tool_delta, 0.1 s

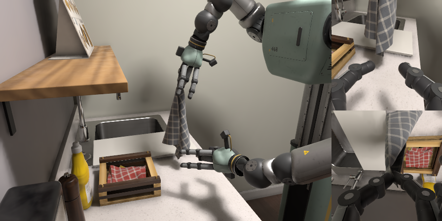R 51 206 877, -35 92 16, 16 22 -96, 0, tips 0 0 142, 23 78 145, 0 11 149, -23 78 145. L 137 411 735, -43 21 88, 90 0 44, 33, tips 0 26 145, 23 -101 131, 0 -24 146, -23 -101 131. Base. Camera 1465, 0 33 94, 100 1 0

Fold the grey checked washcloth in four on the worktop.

R499500500505504517500t500522485i500500500m500455466 L502506504507500499501t500500500i500497497m500500500r500499499
